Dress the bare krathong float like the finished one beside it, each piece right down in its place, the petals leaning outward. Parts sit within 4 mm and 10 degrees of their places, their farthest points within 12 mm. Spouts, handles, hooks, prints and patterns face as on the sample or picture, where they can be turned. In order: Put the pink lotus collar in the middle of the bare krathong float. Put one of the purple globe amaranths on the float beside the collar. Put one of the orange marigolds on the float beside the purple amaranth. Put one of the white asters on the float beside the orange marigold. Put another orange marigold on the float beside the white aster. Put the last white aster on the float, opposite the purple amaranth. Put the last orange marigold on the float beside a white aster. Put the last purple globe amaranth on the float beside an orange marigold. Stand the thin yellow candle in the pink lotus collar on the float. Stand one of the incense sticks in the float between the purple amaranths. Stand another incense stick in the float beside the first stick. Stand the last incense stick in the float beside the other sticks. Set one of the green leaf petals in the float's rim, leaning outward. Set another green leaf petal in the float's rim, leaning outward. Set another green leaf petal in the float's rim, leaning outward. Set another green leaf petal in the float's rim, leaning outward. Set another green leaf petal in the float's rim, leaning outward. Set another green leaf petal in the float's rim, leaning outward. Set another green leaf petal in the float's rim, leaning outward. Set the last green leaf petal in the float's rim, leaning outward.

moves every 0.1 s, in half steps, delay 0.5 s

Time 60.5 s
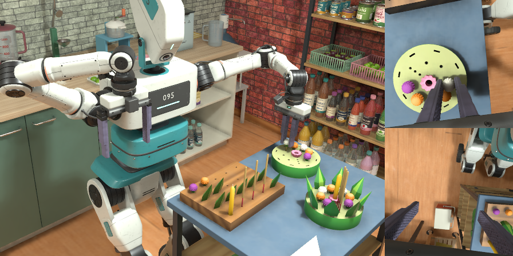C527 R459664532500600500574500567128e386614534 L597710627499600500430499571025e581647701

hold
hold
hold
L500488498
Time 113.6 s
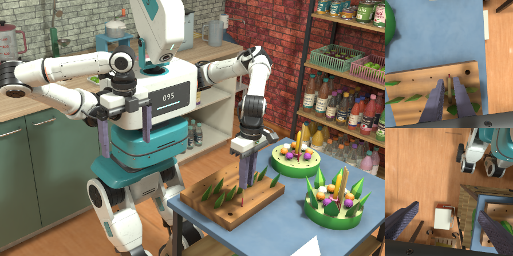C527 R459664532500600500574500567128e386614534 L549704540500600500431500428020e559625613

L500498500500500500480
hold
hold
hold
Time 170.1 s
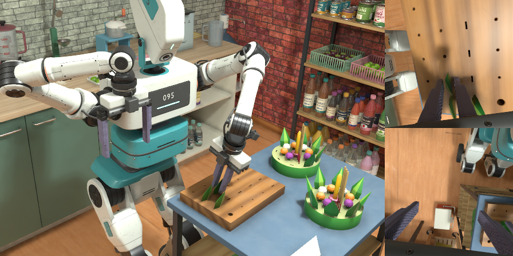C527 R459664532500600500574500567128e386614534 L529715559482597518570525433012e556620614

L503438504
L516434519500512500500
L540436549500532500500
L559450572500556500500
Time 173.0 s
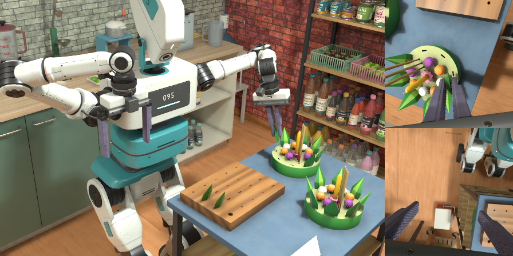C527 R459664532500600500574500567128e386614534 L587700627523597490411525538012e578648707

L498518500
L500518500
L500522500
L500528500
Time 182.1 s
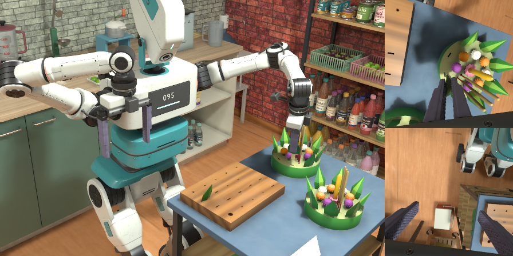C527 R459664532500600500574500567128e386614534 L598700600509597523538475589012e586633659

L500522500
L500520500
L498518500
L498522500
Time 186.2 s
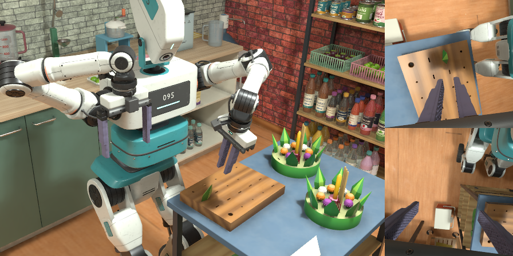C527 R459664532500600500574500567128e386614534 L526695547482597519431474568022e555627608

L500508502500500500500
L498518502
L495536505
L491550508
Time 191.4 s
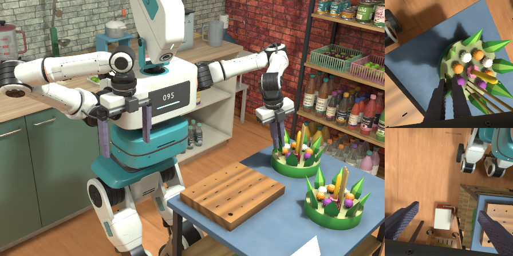C527 R459664532500600500574500567128e386614534 L587704611523597509590475536012e587639678

L500534500
L500528500
L502518500
L502510500
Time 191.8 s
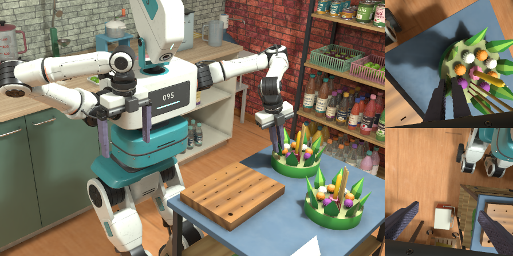C527 R459664532500600500574500567128e386614534 L587709611523597509590475537012e588641678

L502504500
hold
hold
hold
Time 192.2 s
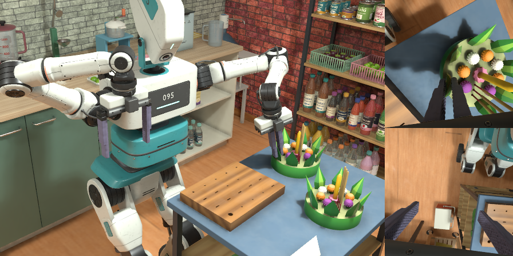C527 R459664532500600500574500567128e386614534 L586712611524597510589474536012e588642678

L500502500500500500510
hold
hold
hold
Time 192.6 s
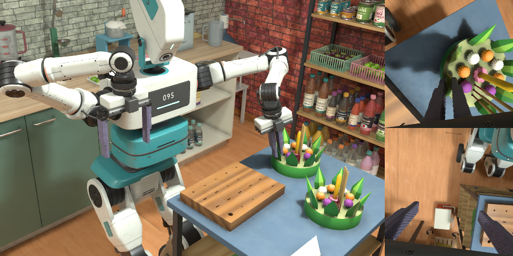C527 R459664532500600500574500567128e386614534 L586712611523597510590475536012e588642678

hold
L502502500
L498492498
L493474497
L489454494498500502500e496480499
L484438493496500509500e493476505
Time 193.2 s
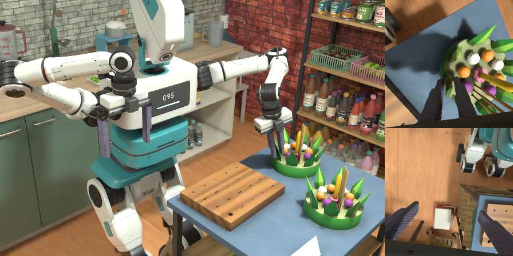C527 R459664532500600500574500567128e386614534 L587712611523597510590475536022e588642678

L484416493492500520500e491478518
L487394496487500535500e489484529
L494390499487500535500e490484522
L505402503e492478502
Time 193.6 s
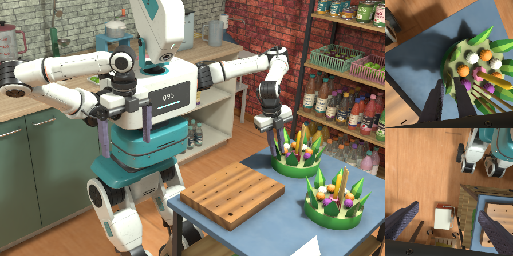C527 R459664532500600500574500567128e386614534 L585707611523597509590476537022e587640678

L511426504e494476491
L511454502
L507480503500500500500
L504494501
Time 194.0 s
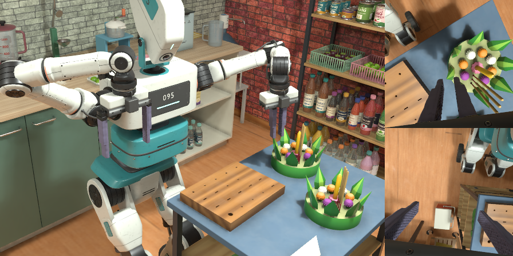C527 R459664532500600500574500567128e386614534 L583685610502600500593499538022e585636682

hold
hold
hold
L493498495500500500540
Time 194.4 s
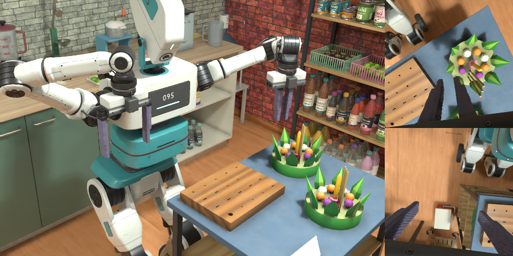C527 R459664532500600500574500567128e386614534 L584674610500600500593500538022e584633681

L484492489500500500540
L471484479500500500540
L461478469500500500540
L456476466500500500540
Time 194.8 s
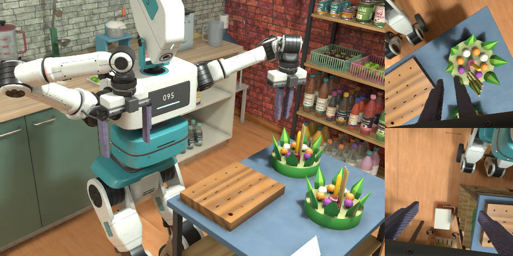C527 R459664532500600500574500567128e386614534 L585674610500600500593500538022e584632681

L459476467500500500540e491470465
L469482476500500500540
L481490485500500500540
L491496494500500500540
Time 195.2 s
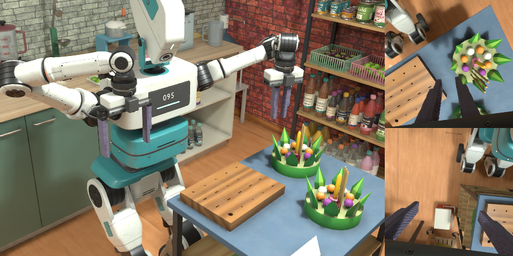C527 R459664532500600500574500567128e386614534 L579671606500600500593500538050e584629676

L498498498500500500528
hold
hold
hold
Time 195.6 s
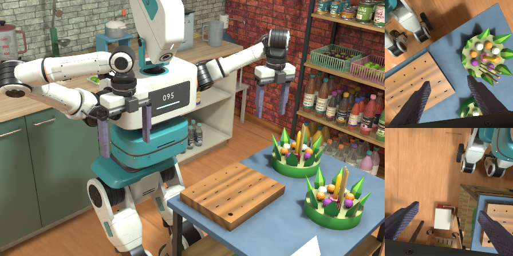C527 R459664532500600500574500567128e386614534 L572667601500600500593500538100e583625670

hold
hold
hold
hold
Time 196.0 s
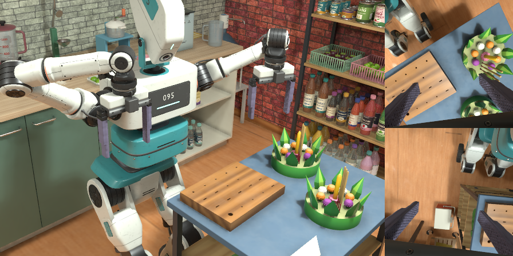C527 R459664532500600500574500567128e386614534 L571666600500600500593500538128e583624670

hold
hold
hold
hold
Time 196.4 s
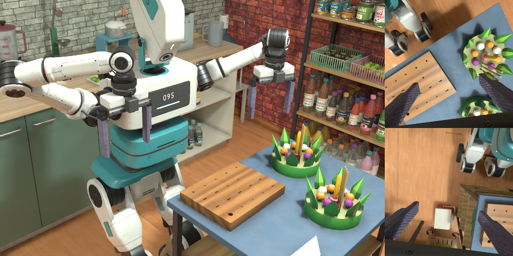C527 R459664532500600500574500567128e386614534 L571666600500600500593500538128e583624670

hold
hold
hold
hold
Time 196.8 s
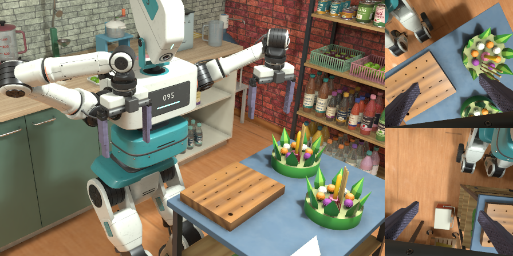C527 R459664532500600500574500567128e386614534 L571666600500600500593500538128e583624670

done
